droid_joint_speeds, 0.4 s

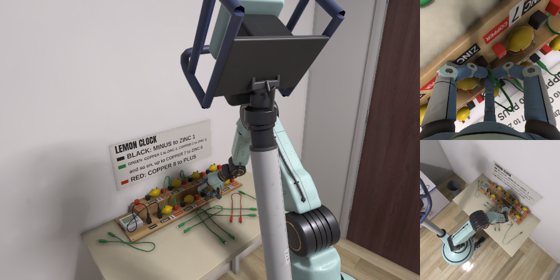R joints 21 27 114 107 35 -149, 560 -90 47, 69 28 -67, 55 41 73, 9, tips 0 -13 133, 13 6 130, -9 4 130. Torso joints 195. Base. Camera -300 563 697, 72 -60 -34, -65 -76 -4

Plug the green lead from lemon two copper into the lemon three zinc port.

[-0.01, 0.11, -0.03, 0.11, 0.02, -0.13, 1.00, 0.000, 0.000, 0.000, -0.002, 0.002, 0.003, 0.000, 0.000, 0.000, -0.001, 0.000, 0.000, 0.000]
